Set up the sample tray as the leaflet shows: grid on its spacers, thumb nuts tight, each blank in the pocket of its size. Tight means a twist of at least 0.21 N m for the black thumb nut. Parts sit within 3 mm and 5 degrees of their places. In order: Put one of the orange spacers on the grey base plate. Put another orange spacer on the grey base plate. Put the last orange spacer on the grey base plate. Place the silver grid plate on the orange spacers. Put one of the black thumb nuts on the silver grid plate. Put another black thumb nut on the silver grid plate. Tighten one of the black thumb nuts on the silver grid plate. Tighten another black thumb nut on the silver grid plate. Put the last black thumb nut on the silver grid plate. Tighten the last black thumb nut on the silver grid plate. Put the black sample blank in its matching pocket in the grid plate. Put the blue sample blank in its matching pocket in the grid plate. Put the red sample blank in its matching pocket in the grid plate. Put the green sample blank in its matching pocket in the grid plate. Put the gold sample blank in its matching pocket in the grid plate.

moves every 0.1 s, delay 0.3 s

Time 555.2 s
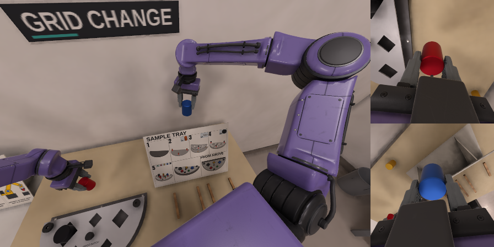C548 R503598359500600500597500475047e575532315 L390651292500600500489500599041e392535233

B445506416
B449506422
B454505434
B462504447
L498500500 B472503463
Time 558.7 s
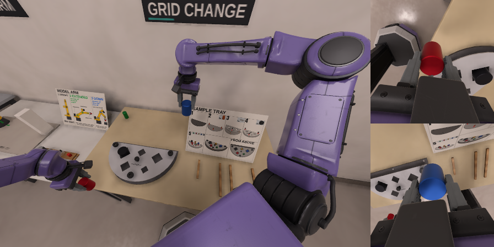C548 R502598359500600500597500475047e573532316 L389650291500600500489500599041e391535233

hold
hold
R496505496500497500500 B500500500
R489513493500495500500
R481525488500492500500
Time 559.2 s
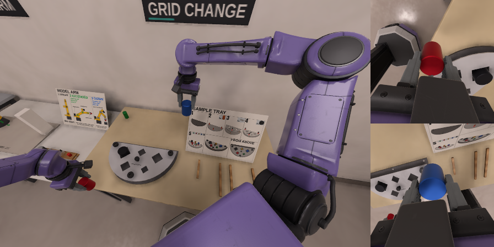C548 R502598359500600500597500475047e573532316 L389650292500600500489500599041e391535233

R474533484500492500500
R468541481500491500500e477509514
R464546478500492500500e472511516
R463549477500491501500
R462550476500492501500
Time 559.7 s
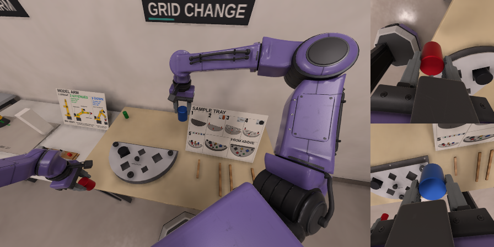C548 R496606356500600500598500483047e570533318 L389650292500600500489500599041e391535234

R462550476500491501500
R461550475500491501500e458517513
R461550476500491501500e457521512
R461550476500492501500e456524510
R462549476500492501500e454525507
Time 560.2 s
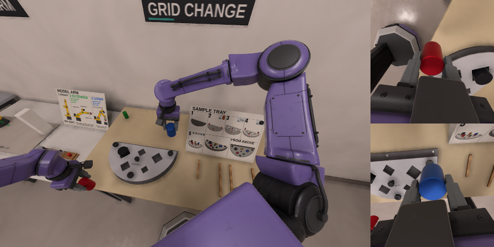C548 R479628346500600500600500496047e553538325 L389651292500600500489500599041e391535233

R463549476500492500500e454528505
R466547479500491500500
R471545482501491501500
R480538488501491501500
R488530492501492501500
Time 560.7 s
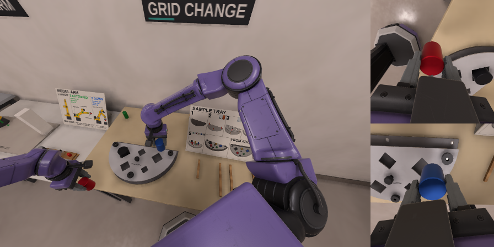C548 R466646337501600500600499506047e538546328 L389650292500600500489500599041e391535233

R495518496
hold
R500502499500499500500
hold
hold
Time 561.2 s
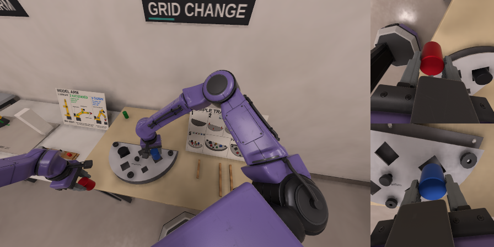C548 R459660333500600500599500517047e527556328 L390650292500600500489500599041e391535233

hold
R501503501
R501507501e500508503
R501511501
R501513500
R501515500
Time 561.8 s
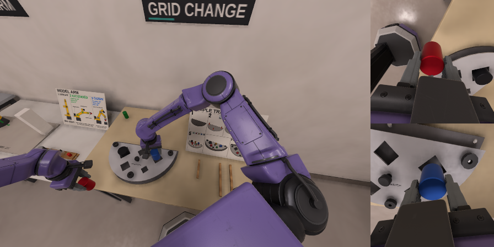C548 R459661333500600500598500518047e527556328 L390650292500600500489500599041e391535233

R500517499
R500519499
R500520500
R501517500
R501513499
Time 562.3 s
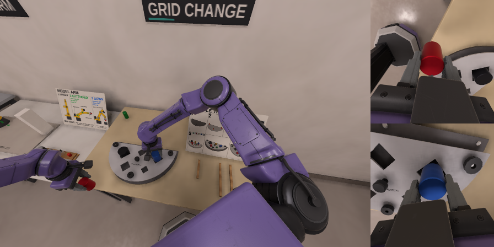C548 R459668333500600500598500518047e525562329 L389651292500600500489500599041e391535234

hold
hold
R500500500
hold
hold
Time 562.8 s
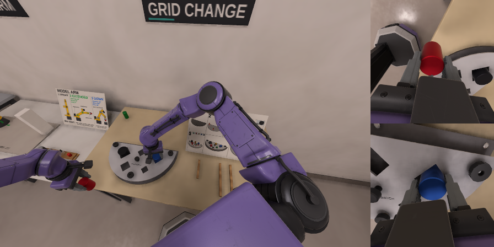C548 R459674333500600500598500518047e523565329 L390651292500600500489500599041e391535233

hold
R500501500500500500518
hold
hold
hold
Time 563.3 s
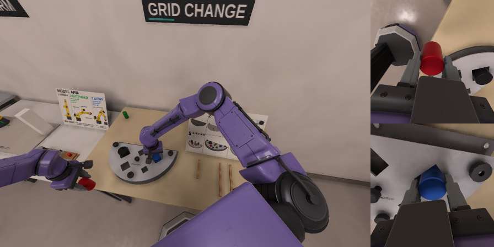C548 R459674334500600500598500518056e523565329 L389651292500600500489500599041e391535234

R501494500
R501485500e507492501
R502471501e512483501 L504500504
R504458503e516475500 L510501511
R508446507e523469500 L520502522
R515440513500501500500 L530504534
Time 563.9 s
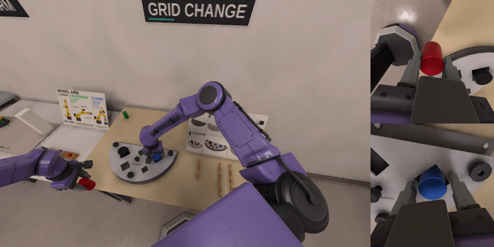C548 R459672334500600500598500518065e525563329 L390651292500600500489500599041e391535234

R521437518 L539506544
R525437523e540469498 L544507551
R527438525 L546509553
R528439525 L544511551e528521543
R528439525 L537515542
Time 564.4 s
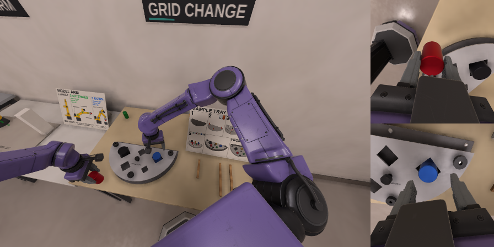C548 R464650338500600501599500517065e537549329 L399652303500600499489501599041e397539246

R529439525499501499500 L526518529501499500500
R528441525e532483491 L515517516
R526444524e528486492 L506511507
R522452520500501500500e523490493
R518462516
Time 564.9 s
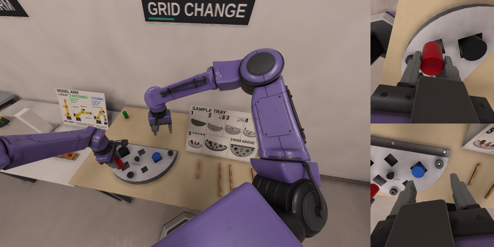C548 R475625348499600500599500516065e552540325 L414658320500600499488501599041e405547260

R513475511
R507486506
hold
R501498500500500499500
R500499500
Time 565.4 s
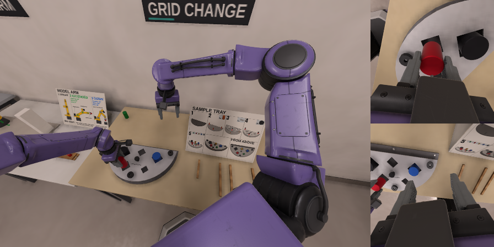C548 R482608355499600500599501515065e559537323 L415660321500600500488500599041e405548261

hold
L501500500
L500504500
L500509501
L500513500
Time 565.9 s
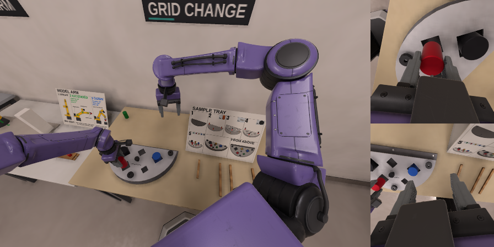C548 R483607356500600500599500515065e559536323 L415660321500600500488500599041e406548261

L500514500
L500515500
L500517500
L500519500
L500520500
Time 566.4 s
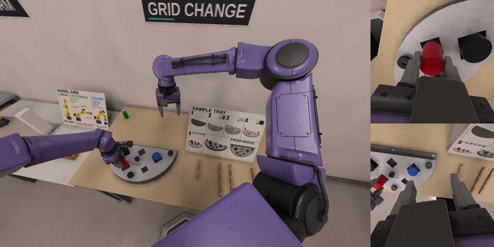C548 R483607356500600500599500515065e559536323 L415665321500600500488500599041e406551262

L500517500
L500513500
L500507499
L500503499
hold
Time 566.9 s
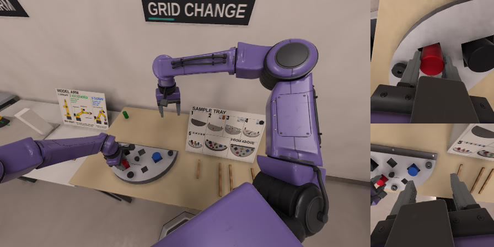C548 R483607356500600500599500515065e559536323 L415672322500600500488500599041e405557264

hold
hold
L500501500500500500518
hold
hold
hold
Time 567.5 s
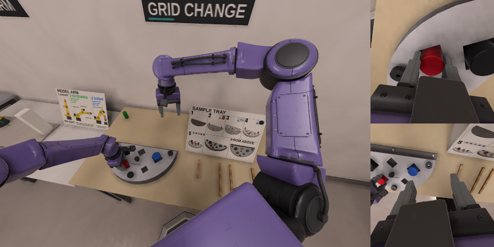C548 R483607356500600500599500515065e559536323 L415673322500600500488500599041e405557265

L500496500
L500488500e502490498
L500478500e502483495
L500469500
L501467499
L500472500500501500500
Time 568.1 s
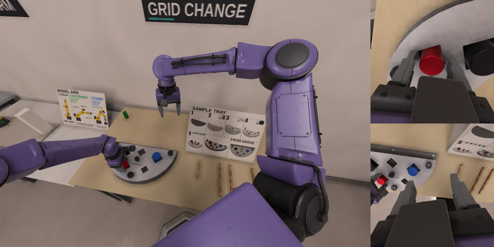C548 R483607356500600500599500515065e559536323 L415673322500600500488500599059e405557264

L500481499
hold
L500496500
hold
hold
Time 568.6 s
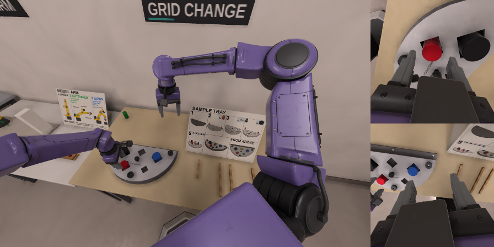C548 R483607356500600500599500515065e558536323 L415661322500600501489499599059e405548261

hold
hold
L500500500
hold
L500500501
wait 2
L500500500
hold
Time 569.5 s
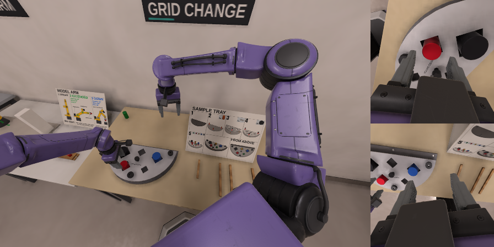C548 R483607356500600500599500515065e559536323 L415661322500600500489500599059e405549261

B503500497
B512500488
B525499474
R500502503 B539499458
L500503505 B550497446
R501503506 B559497438
L502501504499501500500 B565496432
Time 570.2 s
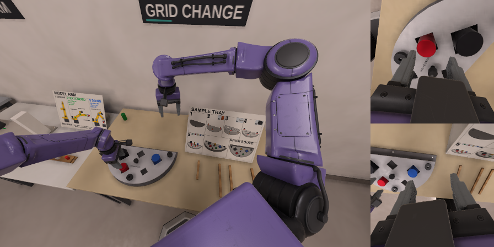C548 R483607356500600501599500515065e559536327 L415660323500600501489499599059e405549267

R502500501 B567496432
B566496431
B562496436
B556497443
B546498453
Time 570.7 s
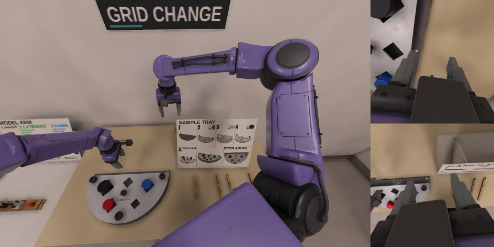C548 R483607356500600500599500515065e560536325 L415661322500600500490500599059e405549266

L500499497 B533498467
B519499480
R500497494
L500497495501499500500
hold
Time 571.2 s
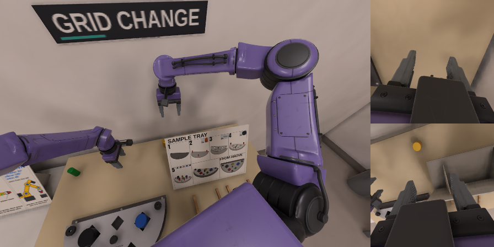C548 R483608355500600500599500515065e559536321 L415661321500600499490501599059e406549259

hold
hold
hold
hold
hold
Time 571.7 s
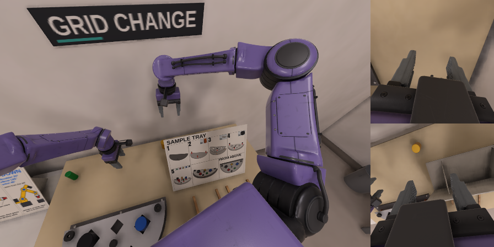C548 R483607356500600500599500515065e559536324 L415661322500600500489500599059e405549262

hold
hold
hold
R496508501 L491501499
R491517501 L481501496
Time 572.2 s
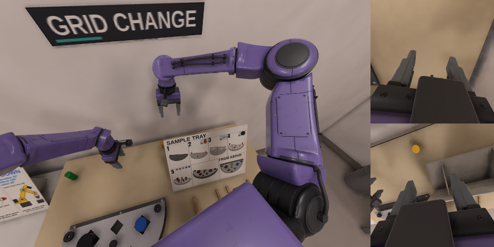C548 R483607356500600500599500515065e559536323 L415661322500600500489500599059e405549261

R483531502 L465502493
R477541504 L452503491
R473547505500499500500e471522513 L441504490
R473549505e470525513 L435504489
R475549504e471527512 L433504488
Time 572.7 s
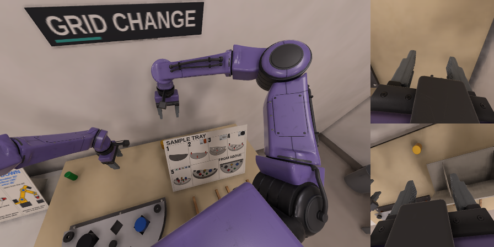C548 R479613356500600500599500515065e553539325 L408661321500600500489500599059e400550258

R477550504e471527510 L432503487
R480551503e473527508 L431503487
R483552503e476528507 L431504487
R488554502e480530507 L431504487
R493554502e484529506 L432504487
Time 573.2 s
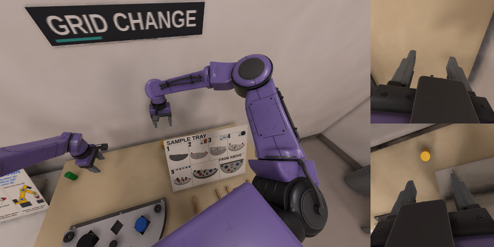C548 R470633358500600499599500516065e541549330 L382663316500600500489500599059e390555251

R498554501e487528505 L436503488
R500552500e489528504 L442503489500499501500
R501545500e491525503 L455505491
R500536500e493521502 L468507494
R500521500 L482506497
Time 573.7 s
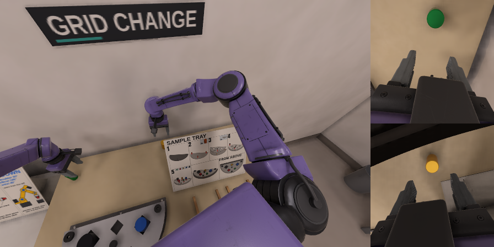C548 R466653359500600499599500516065e535559332 L358664312501600500489500599059e385563247

R501511500 L491504499
hold
hold
hold
hold
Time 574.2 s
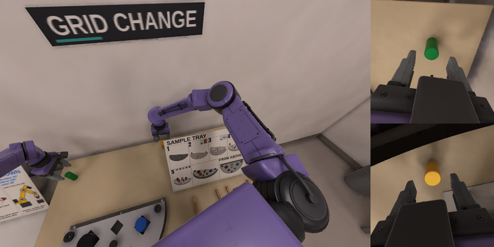C548 R466666359500600500599500516065e532567333 L344667309500600500488500599059e384571247

R499507499 L500508499
R499515498 L501515499
R500522497 L501522498
R500522499 L501522499
R500519500 L500519500
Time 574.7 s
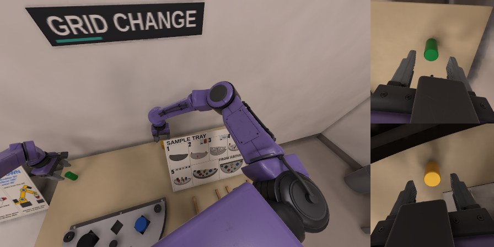C548 R466668359500600500599500516065e531568333 L344668309500600500488500599059e384572248

R500514500 L500514500
R500508499 L500509500
R500505499
hold
L500501500
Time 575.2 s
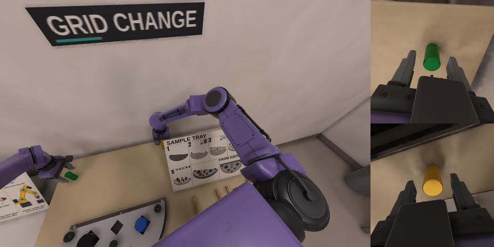C548 R466676358500600500599500516065e529572332 L344675309500600500488500599059e384578249

hold
R500500500500500500460 L500500500500500500460
R500499500500500500460 L500499500500500500460
R500499500500500500460 L500499500500500500460
R500499500500500500465 L500500500500500500471
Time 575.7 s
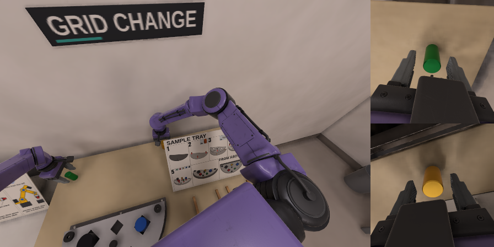C548 R466676358500600500599500516063e529572332 L344676309500600500488500599054e385578249

R500498500 L500498500
R500490499 L501490499
R498480498e505490501 L502479497500501500500
R493469493 L505465492
R487461486 L508454486e493453481
R478458476 L512448480500501500500e494445474
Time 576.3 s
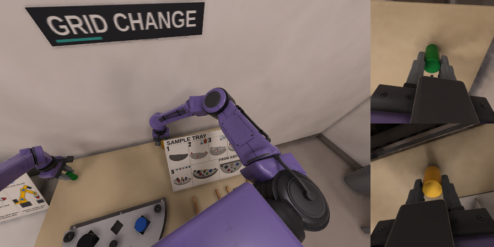C548 R466675358500600500599500516035e530571332 L344675309500600500488500599029e384576248

R470460466 L514449477500502499500
R465467456500499500500 L513457478
R463474449e475481485 L510468481499502499500
R466482443e475484484 L506481488
R470487439500499500500e475486483 L503491494
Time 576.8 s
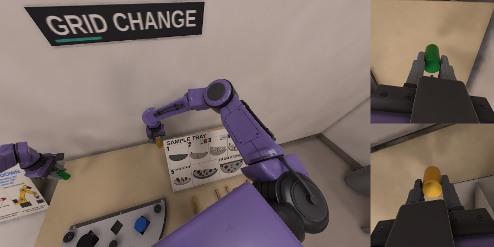C548 R458660350500600500599500516035e526561330 L348657303499600501490499600029e381556238

R477491436e477484482
R483493433e479483481
R491493431499499500500e482481481
R497493431499498500500e484481481
R502494434e486481481
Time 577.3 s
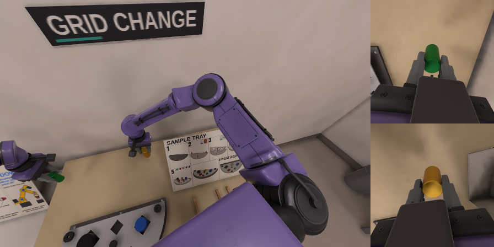C548 R445653327500600501599500517035e517554322 L350651299500600500492500600029e381552234

R504494441e488482482
R505495452500499500500e490486484
R505496464
R503498478
hold
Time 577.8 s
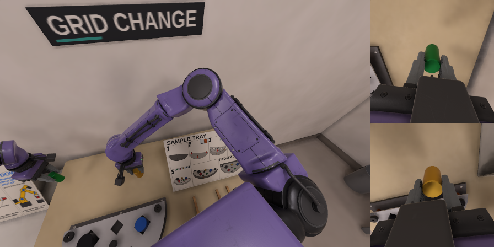C548 R444651301500600500598500519035e511547315 L350651299500600500492500600029e381552235

hold
hold
R501499500
hold
B496500504
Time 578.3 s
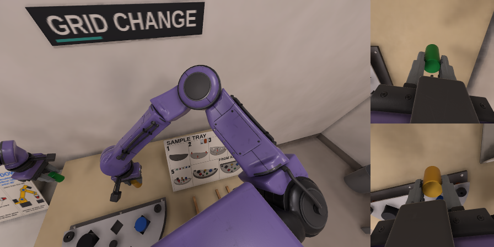C548 R445650293500600500598500519035e510545313 L350651299500600500492500600029e381552235

B485500515
B469499529
L500497494 B455499539
R501497492501499500500 B445499545
L503494492 B440498551
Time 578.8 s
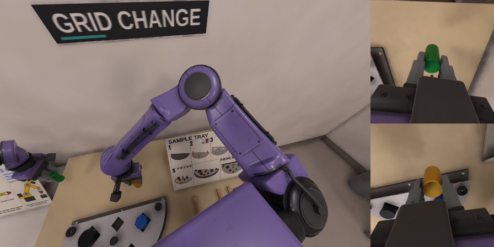C549 R445651292500600499598500519035e511545312 L350651298500600499492501600029e381552235

L503496497 B441498552
B449499546
B462500533
L499502505 B479501519
R500501504 L500502505
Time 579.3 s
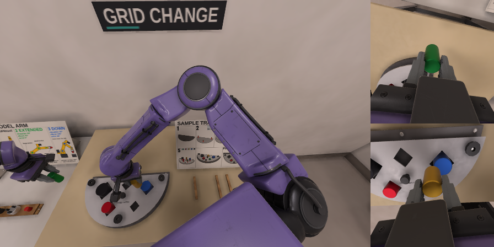C548 R445650294500600501598500520035e509545315 L350650300500600501492499600029e381552236

R501501505 L501501506
hold
hold
hold
hold
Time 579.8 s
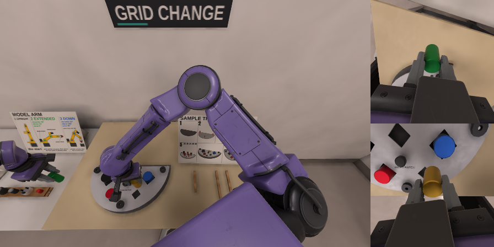C548 R445651293500600500598500520035e510545312 L350651299500600500492501600029e382552233

L500499500
hold
hold
R500499500
hold
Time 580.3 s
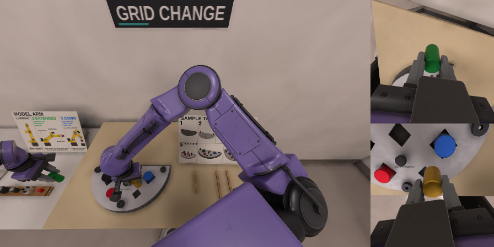C548 R445650293500600500598500520035e510545313 L350650299500600500492500600029e381552235

hold
hold
R493500507500499500500 B500500500
R484500515500497500500
R471502526500496500500
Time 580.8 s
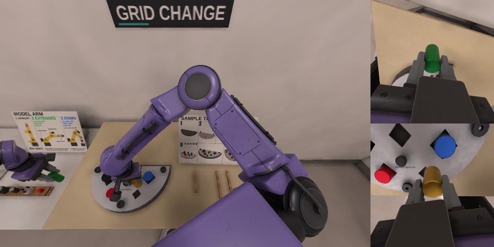C548 R445650293500600500598500520035e510545313 L350650299500600500492500600029e381552235

R461504534500495501500e485530503
R456511537500496501500e481539502
R458518536501496501500e479544499
R469524527501496501500e480539496
R482525516e486530496
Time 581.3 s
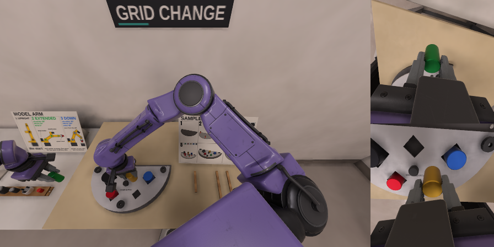C548 R434652303501600499597500525035e505554314 L350650299500600500492500600029e381552235

R492518507
hold
hold
hold
hold
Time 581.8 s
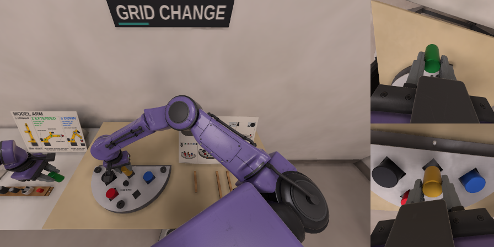C548 R426660310500600500596500528035e500565313 L350650299500600500492500600029e382552234

R501504500
R502509500
R502513499
R501514499
R501516499
R500517500
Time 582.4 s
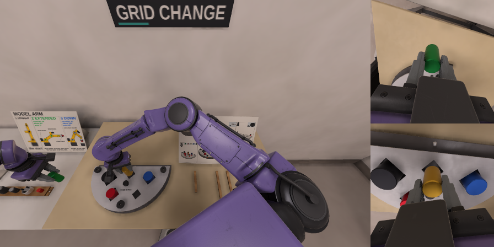C548 R426662310500600500596500528035e500566313 L350650299500600500492500600029e381552235

R500519500
R500520500
R501518500
R501513500
R501508500
